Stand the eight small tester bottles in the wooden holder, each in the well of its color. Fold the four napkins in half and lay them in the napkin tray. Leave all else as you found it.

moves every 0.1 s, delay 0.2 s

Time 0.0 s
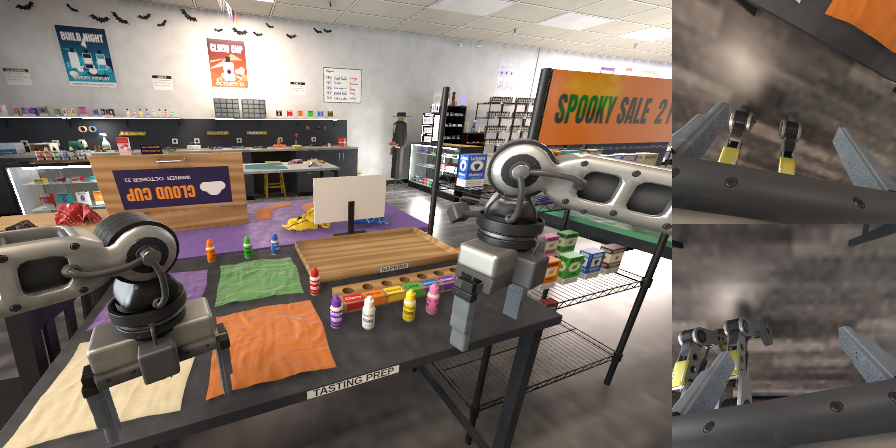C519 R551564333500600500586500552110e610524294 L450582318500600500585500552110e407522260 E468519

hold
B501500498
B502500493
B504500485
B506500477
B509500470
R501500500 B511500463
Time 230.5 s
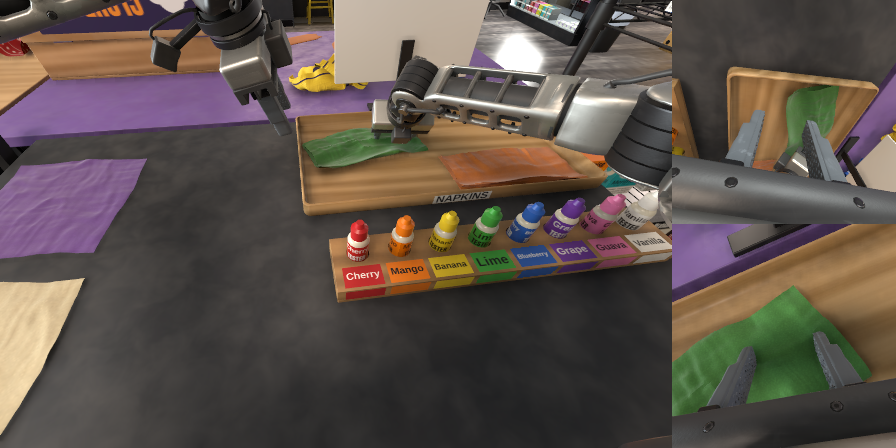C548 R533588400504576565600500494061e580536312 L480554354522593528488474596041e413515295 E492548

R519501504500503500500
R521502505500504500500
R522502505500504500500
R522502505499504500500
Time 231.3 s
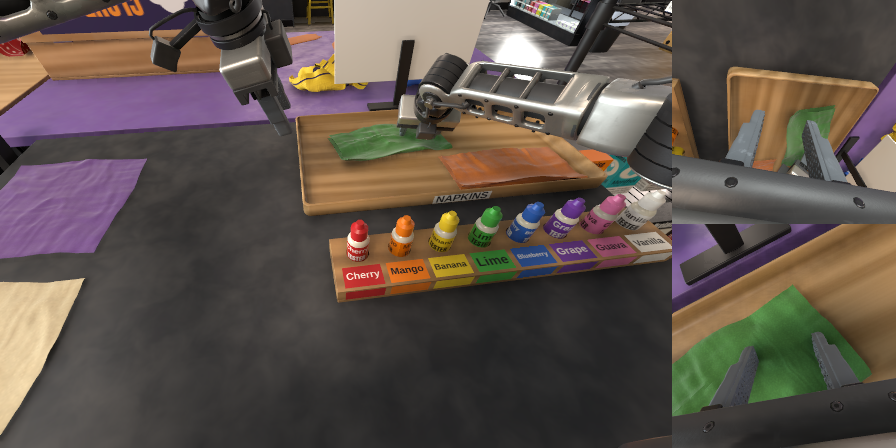C548 R549588403510577563599500484060e585536310 L480554354522593528488474596041e413515295 E492548

R523502505500504500500
R524502506500504500500
R523502506500504500500
R523502505499504500500
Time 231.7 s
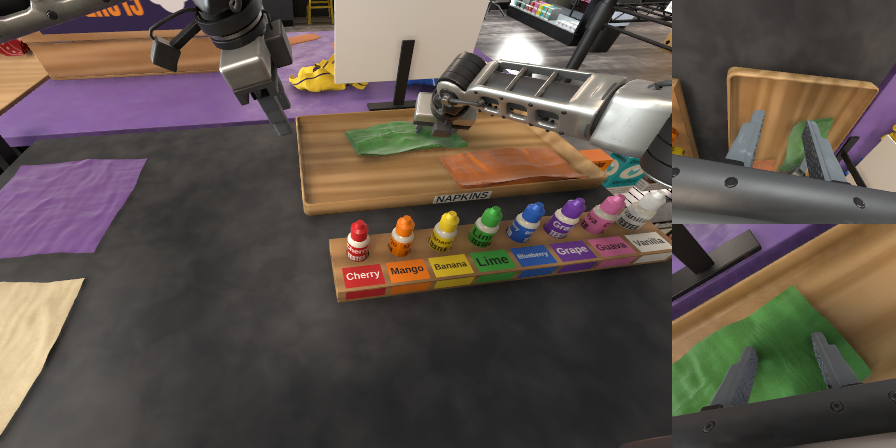C548 R559588405514576563598500478057e587536309 L480554354522593528488474596041e413515295 E492548

R521502505499504500500
R519502505500503500503
R515502504500502500500
R513502503500502500500
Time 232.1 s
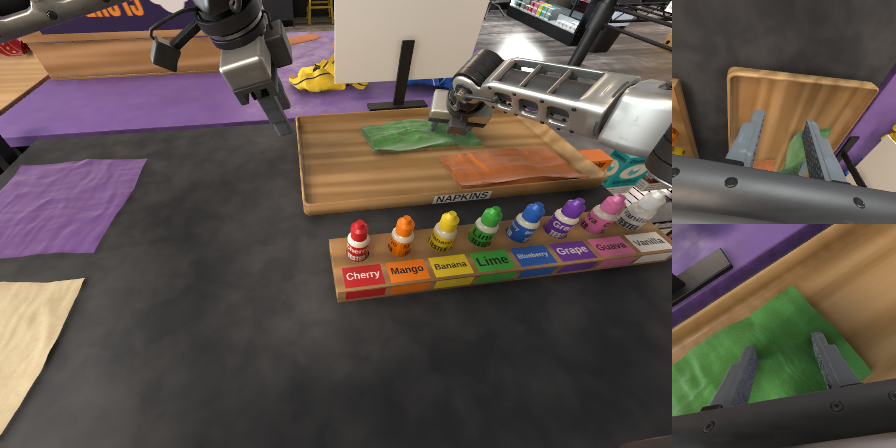C548 R568588408517577562596500473058e588536309 L480554354522593528488474596041e413515295 E492548

R509502502500502500500
R506502501500501500497
R503502501500501500490
R501502500499500500505
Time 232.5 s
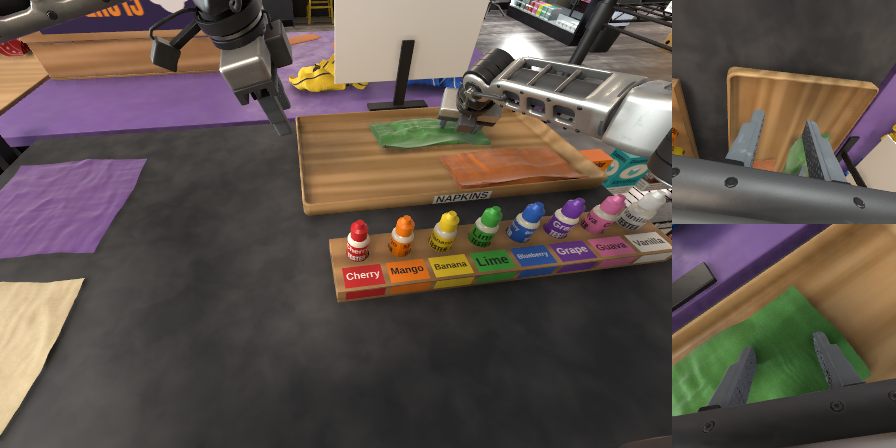C548 R572588409519576562596500471060e588536308 L480554354522593528488474596041e413515295 E492548

R499502500499500500509
hold
hold
hold
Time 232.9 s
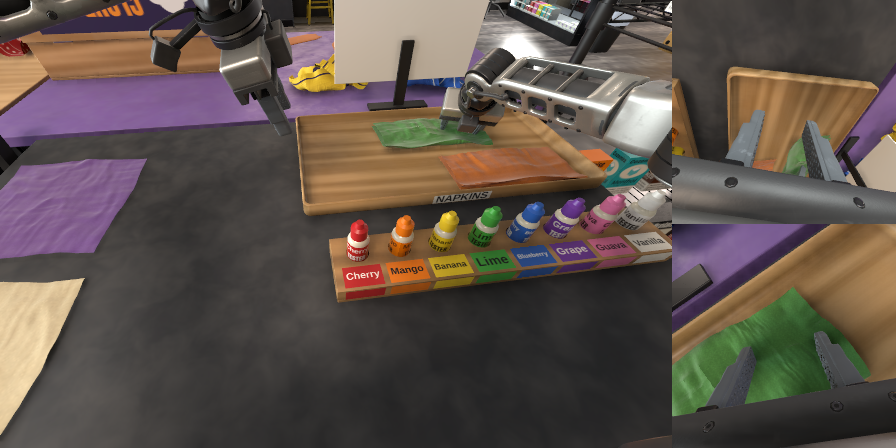C548 R573588409519577561596500470059e588536308 L480554354522593528488474596041e413515295 E492548

hold
R501502501
R502502501
R505502501
R508502501
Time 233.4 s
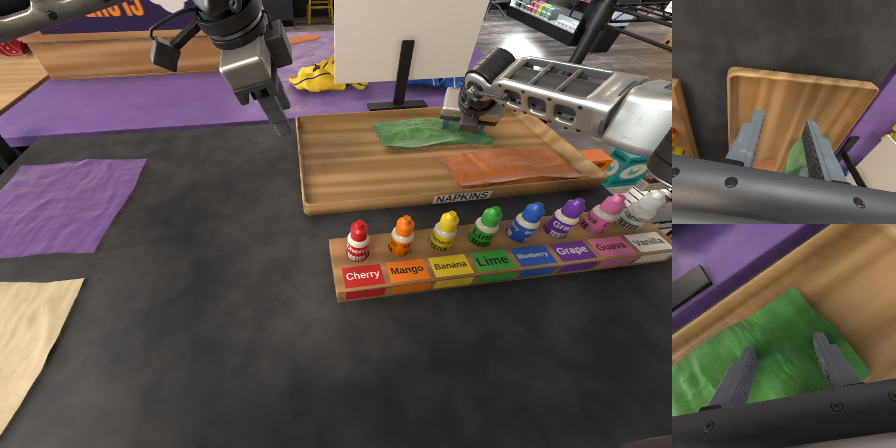C548 R573588409519577561596500470059e588536308 L480554354522593528488474596041e413515295 E492548

R511502501
R513502502
R517502502
R519502502
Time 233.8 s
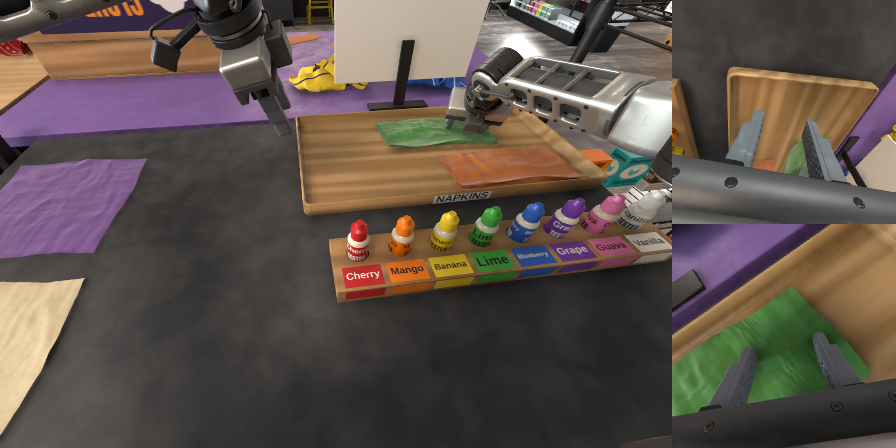C548 R577588409519577561596500471059e589536308 L480554354522593528488474596041e413515295 E492548

R521502503
R523502503
R523502503500501500500
R523502503
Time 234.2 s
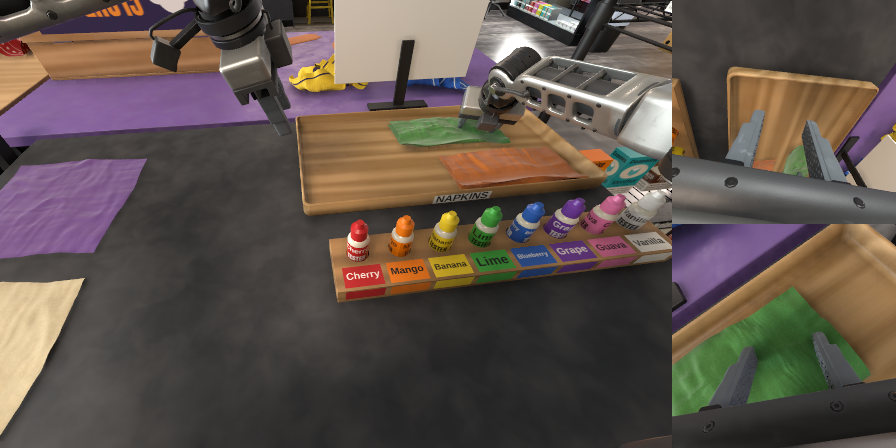C548 R586588410519577561596500470059e591536307 L480554354522593528488474596041e413515295 E492548

R522502503
R521502502
R518502502
R515502502
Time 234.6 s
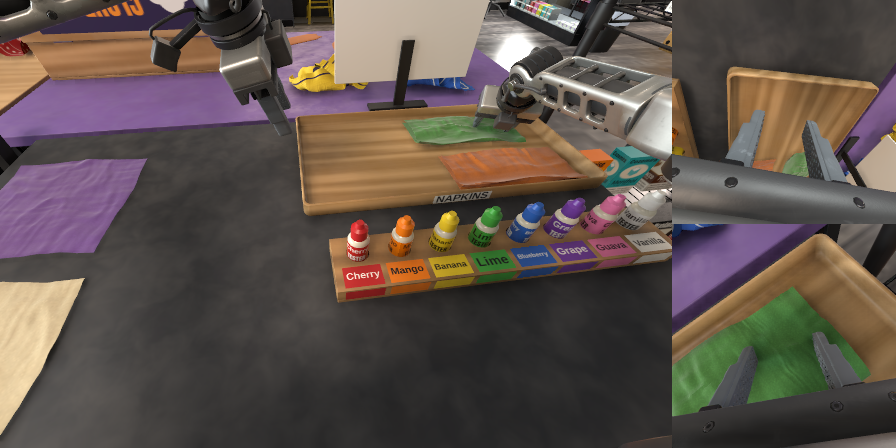C548 R595588411519577561595500470059e591537307 L480554354522593528488474596041e413515295 E492548

R512502502
R509502501
R507502501
hold
